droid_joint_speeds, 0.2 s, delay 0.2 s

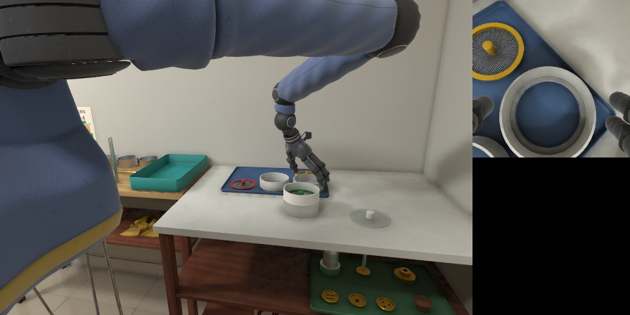R joints 94 39 -113 92 -66 -27 -96, 920 -343 68, 40 -26 -88, -53 -85 0, 132, tips 0 -78 176, 15 76 178, -15 77 178. Torso joints 710. Base. Camera -154 -566 461, 86 43 -28, 44 -90 -4

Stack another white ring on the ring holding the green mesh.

[-0.05, -0.01, -0.01, -0.03, 0.06, -0.03, -0.02, 0.13, 0.000, 0.000, 0.000, 0.000, 0.000, 0.000, 0.000, 0.000, 0.000, 0.000, 0.000, 0.000, 0.00]
